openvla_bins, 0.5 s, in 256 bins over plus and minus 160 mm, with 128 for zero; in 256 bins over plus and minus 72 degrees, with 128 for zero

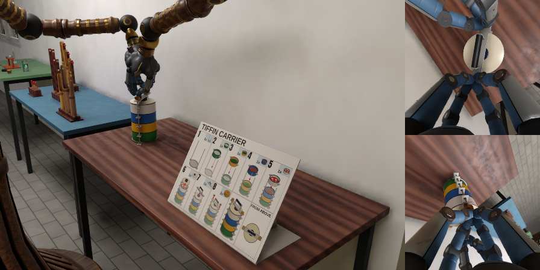R -268 -180 1528, -29 73 61, -60 -64 48, 3, tips 0 -11 178, 12 0 180, 0 12 180, -12 0 180. L -248 -221 1653, 29 96 0, -74 22 -63, 10, tips 0 16 178, 9 1 178, 0 -13 179, -9 1 176. Base. Camera 581, 0 -94 -34

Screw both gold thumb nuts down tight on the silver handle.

128 135 131 128 130 129 0 128 131 126 125 128 125 127 124 126 133 128 125 128 136 131 128 129 129 0 128 128 128 128 128 128 128 128 128 128 128 128 128 128 128
